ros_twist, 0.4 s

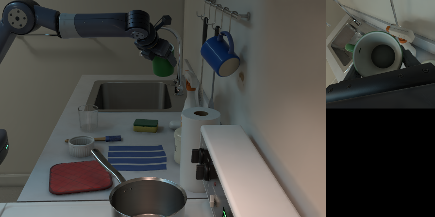R 735 94 329, 39 70 -61, 79 -59 -17, 78. Camera 651 -1252 624, 6 94 -33, 100 -6 2

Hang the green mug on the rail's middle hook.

twist: {linear: {x: 0.058, y: -0.021, z: 0.086}, angular: {x: 0.30, y: 0.02, z: -0.65}}
gripper: {position: 0.068}
